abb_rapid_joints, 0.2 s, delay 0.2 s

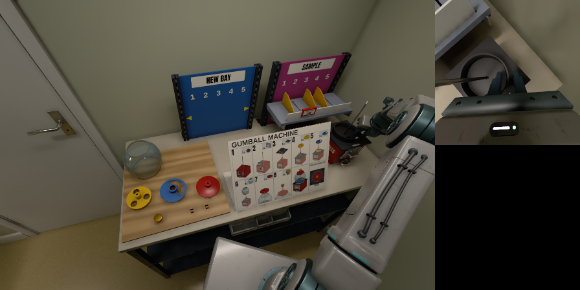R joints 27 54 2 66 14 34 150, 754 -288 159, 47 -4 -88, -10 -100 0, 24. Torso joints 596. Base. Head 15 49. Camera 0 170 765, 64 18 -75, 27 -96 0
MoveAbsJ [26.6,53.8,2.4,66.5,13.8,33.7,150.2], vmax, fine, tool0;
g_MoveTo 24.1;
Set_torso [596.2];
Set_base [0.0,0.0,0.0];
Set_head [15.5,48.7];

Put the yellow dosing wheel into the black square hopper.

MoveAbsJ [26.4,44.1,2.3,76.3,14.5,33.7,149.5], vmax, fine, tool0;
Set_head [15.4,48.7];
